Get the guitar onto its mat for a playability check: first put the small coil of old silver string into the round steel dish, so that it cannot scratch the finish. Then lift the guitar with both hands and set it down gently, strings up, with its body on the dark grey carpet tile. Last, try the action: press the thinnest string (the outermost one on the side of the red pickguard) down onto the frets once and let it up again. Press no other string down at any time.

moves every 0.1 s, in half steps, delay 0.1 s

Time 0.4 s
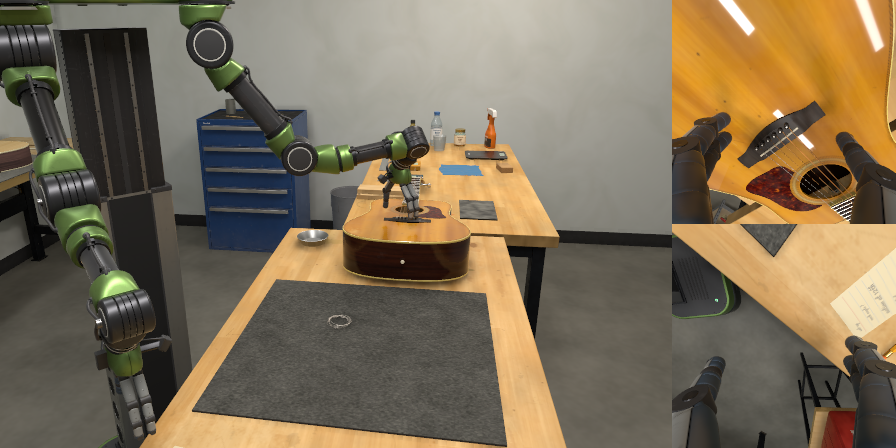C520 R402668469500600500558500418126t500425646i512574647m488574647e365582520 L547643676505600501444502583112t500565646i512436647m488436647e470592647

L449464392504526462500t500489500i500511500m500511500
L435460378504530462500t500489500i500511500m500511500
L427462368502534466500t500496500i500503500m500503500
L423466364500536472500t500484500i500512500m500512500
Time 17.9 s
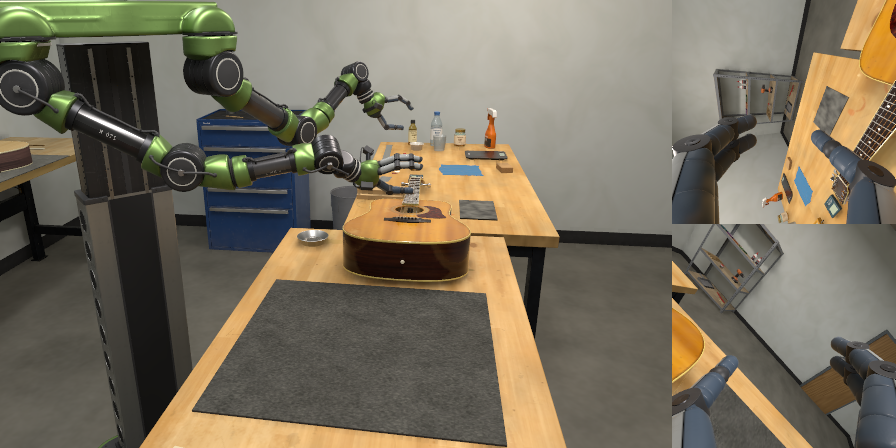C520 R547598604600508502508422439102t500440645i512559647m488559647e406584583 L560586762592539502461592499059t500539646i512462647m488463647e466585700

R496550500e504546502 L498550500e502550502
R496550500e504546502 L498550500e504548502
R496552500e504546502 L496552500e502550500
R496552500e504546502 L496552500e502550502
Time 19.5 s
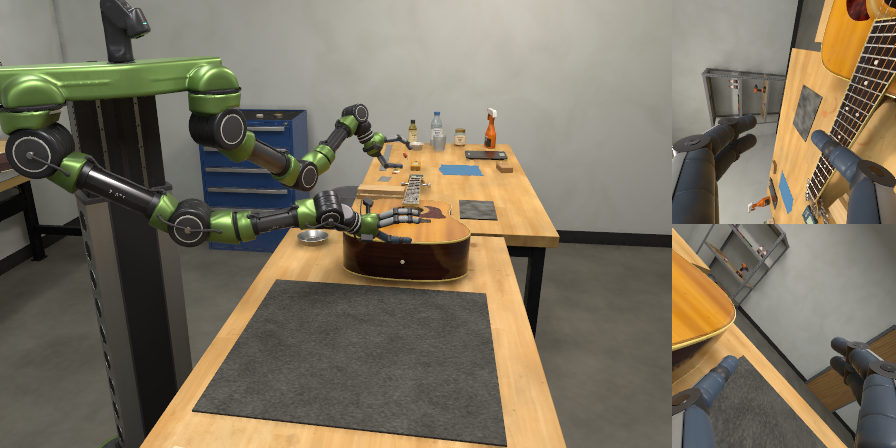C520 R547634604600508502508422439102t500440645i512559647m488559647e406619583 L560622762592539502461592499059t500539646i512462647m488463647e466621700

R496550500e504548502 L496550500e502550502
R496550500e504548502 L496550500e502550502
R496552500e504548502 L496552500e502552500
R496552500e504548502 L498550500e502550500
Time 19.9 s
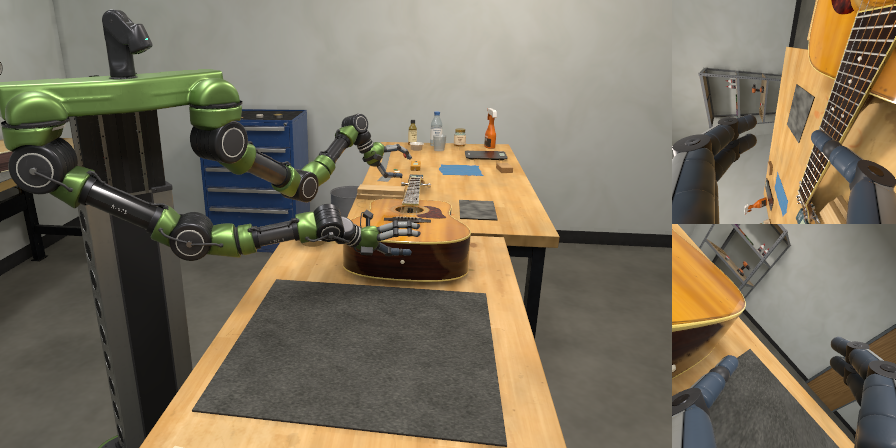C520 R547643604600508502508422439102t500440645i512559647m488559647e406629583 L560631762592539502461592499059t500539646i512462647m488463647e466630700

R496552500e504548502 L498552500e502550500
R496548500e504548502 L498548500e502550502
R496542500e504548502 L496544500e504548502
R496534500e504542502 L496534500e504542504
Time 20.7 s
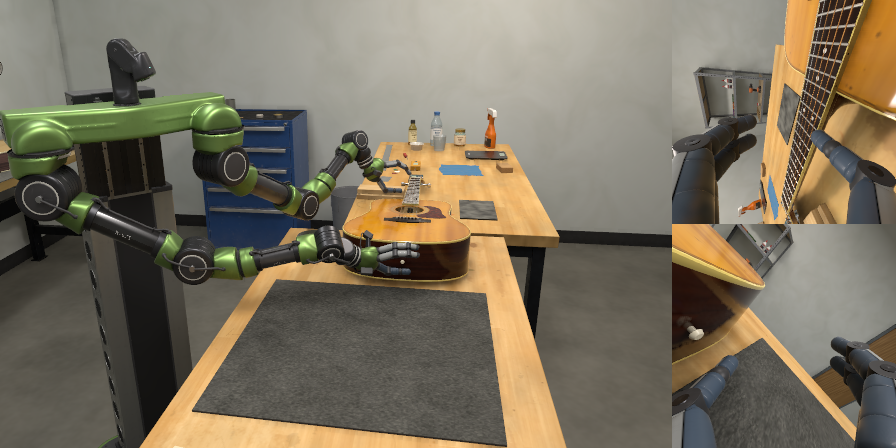C520 R547657604600508502508422439102t500440645i512559647m488559647e407644583 L560645762592539503461592499059t500539646i512462647m488463647e467645701

hold
R496502506 L496516498
R496504512 L494532498
R496504518 L494550496
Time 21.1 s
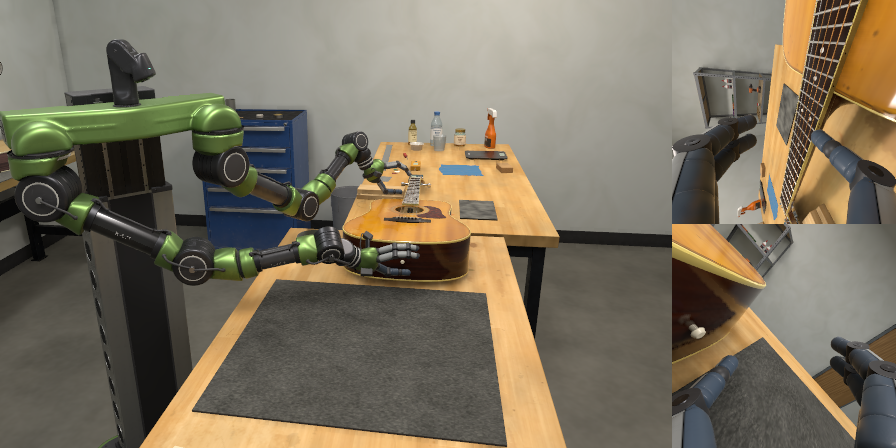C520 R547658605600508502508422439102t500440645i512559647m488559647e406644583 L560646762592539502461592499059t500539646i512462647m488463647e467645701

R496504520 L496556498
R496502520 L510558498
R498502520 L524552498
R498502520 L542536498
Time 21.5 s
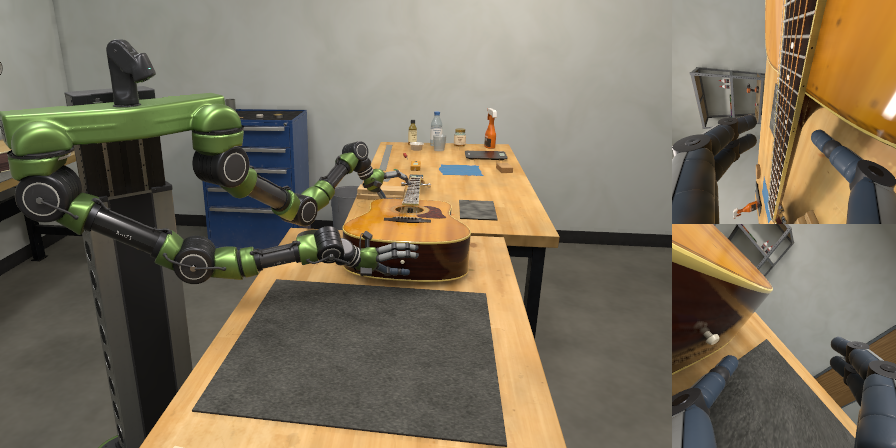C520 R547659608600508502508421439102t500440645i512559647m488559647e407644584 L561655762592539502461592499059t500539646i512462647m488463647e465649698

R498502520 L556520500
R498502520 L564504500
R498500518 L562498500
R498500516 L552494500
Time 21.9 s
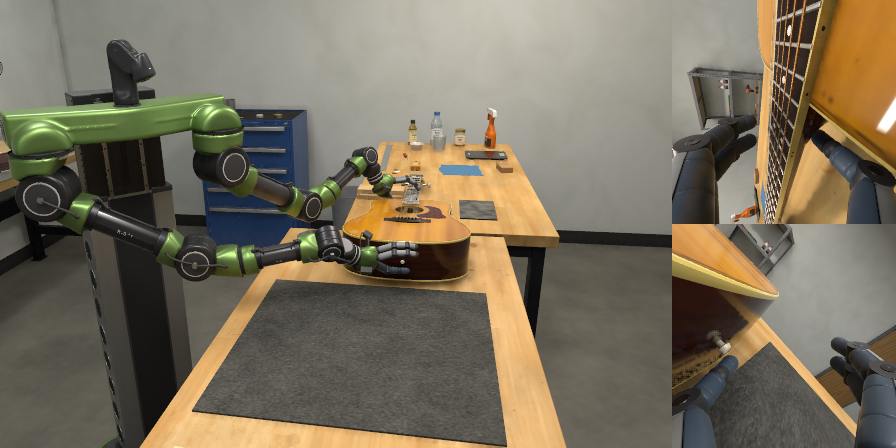C520 R547659611600508502508422439102t500440645i512559647m488559647e407643586 L570659762592539502461592499059t500539646i512462647m488463647e469645698

R498498512 L540492500500500500500
L522494500
hold
hold
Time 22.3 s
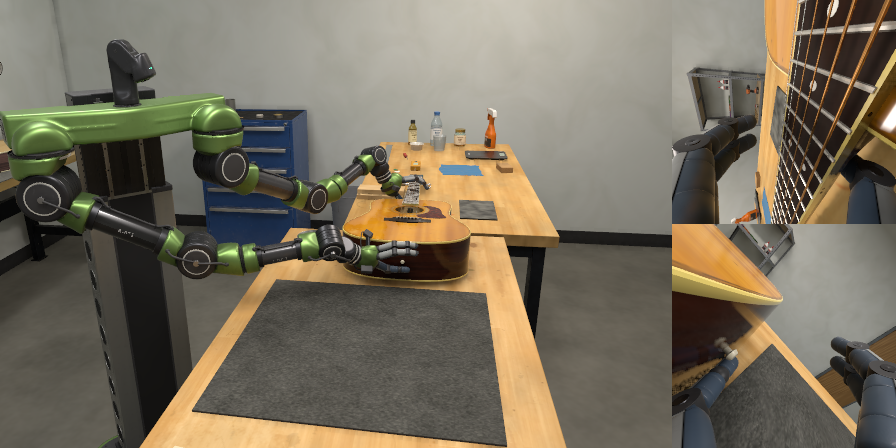C520 R547659613600508502508421439102t500440645i512559647m488559647e407642587 L577659762592539502461592499059t500539646i512462647m488463647e474639699

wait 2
R496498502 L496496498
R498498508500500500500t500499500 L496496494
R498498512 L494496488
R498498514 L494496486
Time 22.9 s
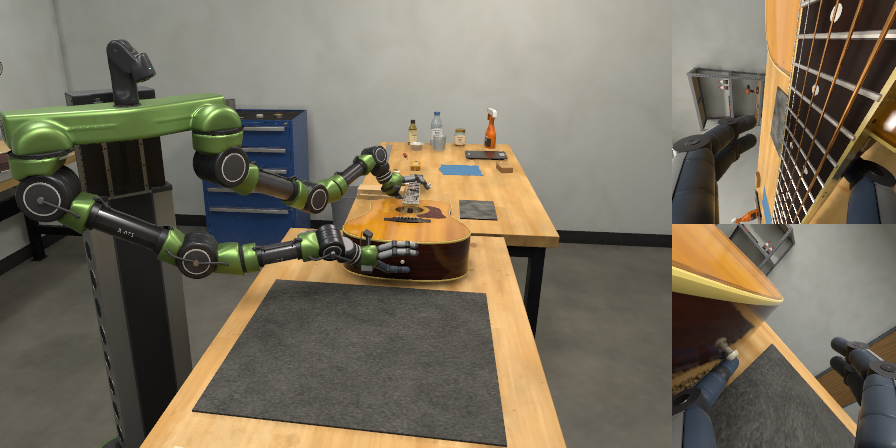C520 R548659613600509502508421439101t500441646i512559647m488559647e407642587 L577658761592539502461592499059t500539646i512462647m488463647e474639699

R500494516500500500500 L496496486
R500488516 L496496488
R498482514t500494499 L496492488
R496476512 L498488490
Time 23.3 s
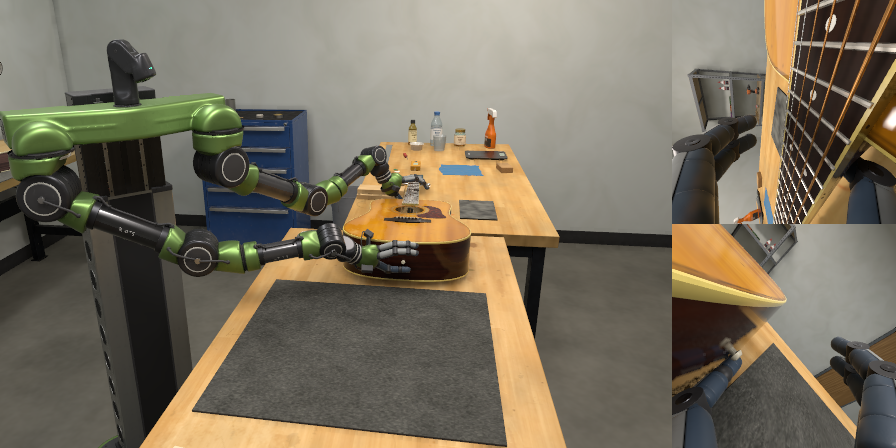C520 R548660614599510502509420441098t500444646i512559647m488559647e408641588 L577658761592539502461592500060t500539646i512462647m488463647e474640698

R496468512t500493499 L498482490
R496466512t500492499 L496474490
R496466512 L496470490
R496462514t500493499 L496464490t500496500
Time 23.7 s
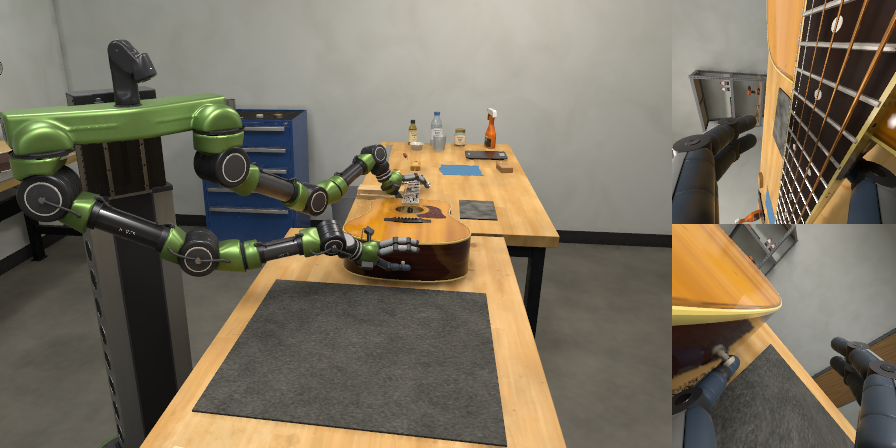C520 R548657614599510501509419441101t500441646i512559647m488559647e408641588 L577657760592539502461592501063t500543646i512462647m488463647e474640698

R494460516t500495499 L496462490t500494499
R492462516t500496499 L496464490t500493499
R492466514 L496472490t500492499
Rt500498499 L496480488
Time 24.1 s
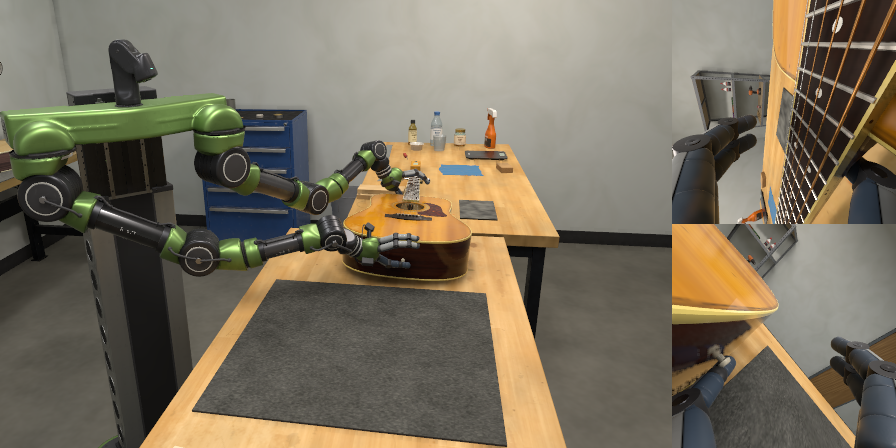C520 R548654614599510501509419442105t500437645i512559647m488559647e408641588 L577653761592539502461592501063t500542645i512462647m488463647e474639699

Rt500499499 Lt500492500
hold
Rt500499500 L496488490t500492500
Rt500500501 Lt500492499
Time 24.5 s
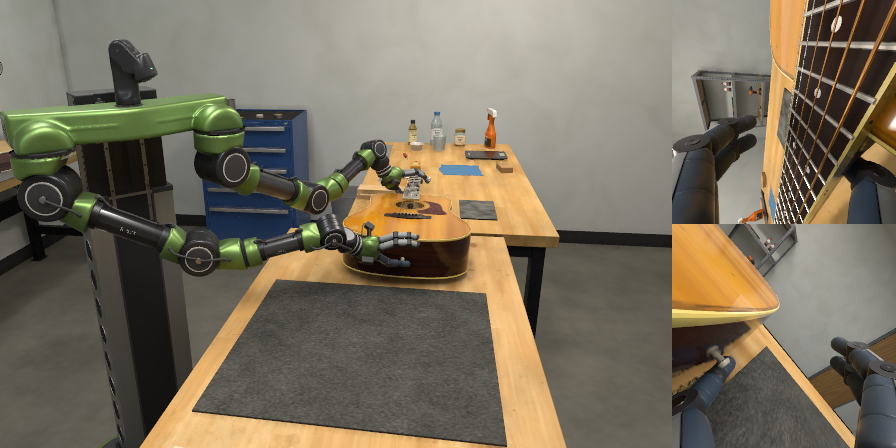C520 R548654613599510501509419442104t500437645i512559647m488559647e408641588 L577652761592539502461592501061t500540646i512462647m488463647e474639699

hold
Rt500501500
hold
hold
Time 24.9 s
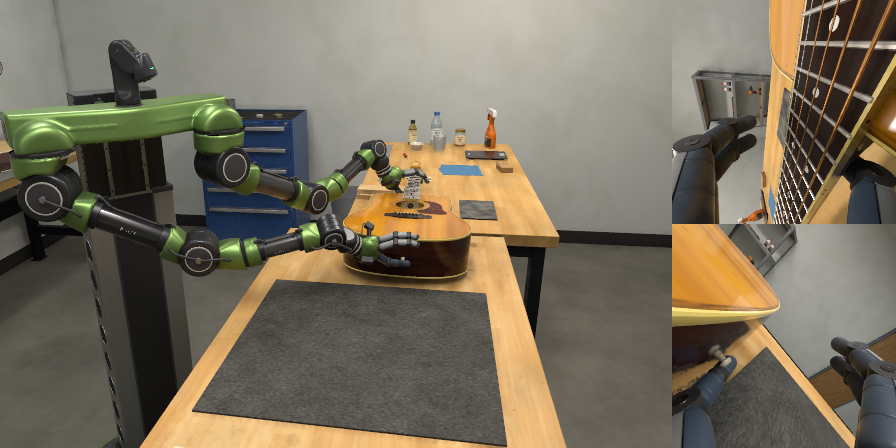C520 R548654614599510501509419442103t500439645i512559647m488559647e408641588 L577652761592539502461592501059t500539645i512462647m488463647e474639699

R494476514 L496482490
R494466514e506472506 L496472490e506478500
R494454514e506458506 L496458490t500494500e506464500
R494438514t500500501e506442506 L496446490e506448500
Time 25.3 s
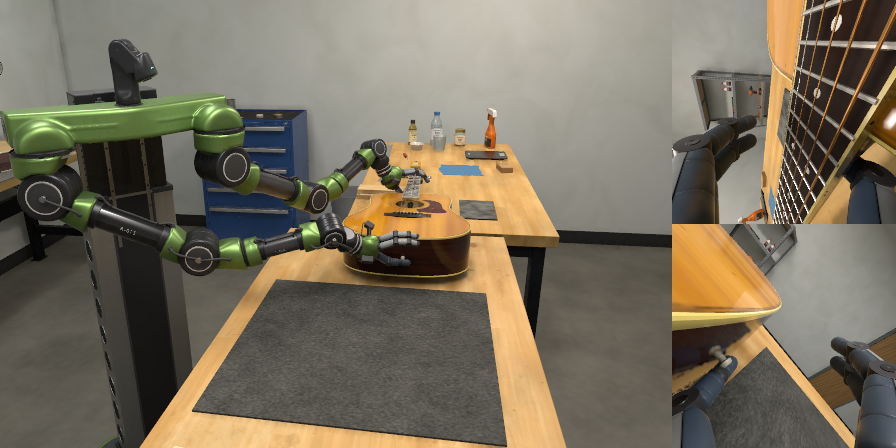C520 R548653614599510501509419442102t500439645i512559647m488559647e408640588 L577651761592539502461592501059t500539645i512462647m488463647e474638699

R494428514e506434506 L496434490e508438500
R494416514e508430506 L496424490e508432502
R494412514e508430506 L496420490e508430502
R494416512e508430506 L496424490e508432502
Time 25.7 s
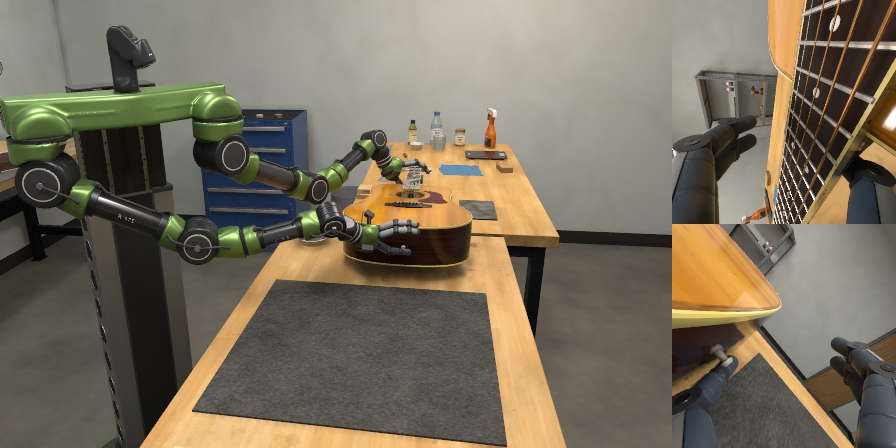C520 R548643614599510501509419442102t500440646i512559647m488559647e408632588 L577642761592539502461592501059t500539646i512462647m488463647e474630699

R494422512e508430504 L496428490e508434500
R494426512e506430504 L496432490e506436500
R494426514e506430506 L496432490e506434500
R494424514t500499499e506430506 L496432490e506434500
